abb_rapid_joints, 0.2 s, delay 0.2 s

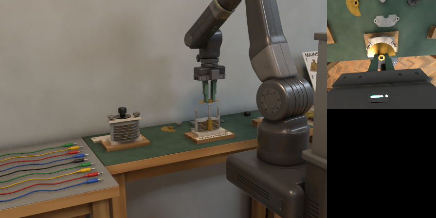R joints -11 27 101 0 52 10, 467 11 154, 0 0 -100, 1 -100 0, 18. Torso joints 513. Base. Camera -826 749 494, 89 -38 -25, -40 -92 -3
MoveAbsJ [-10.6,26.8,101.2,0.4,52.1,9.8], vmax, fine, tool0;
g_MoveTo 18.2;
Set_torso [512.7];
Set_base [0.0,0.0,0.0];

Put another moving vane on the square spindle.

MoveAbsJ [-10.5,27.5,101.6,0.4,51.0,9.6], vmax, fine, tool0;
g_MoveTo 0.0;
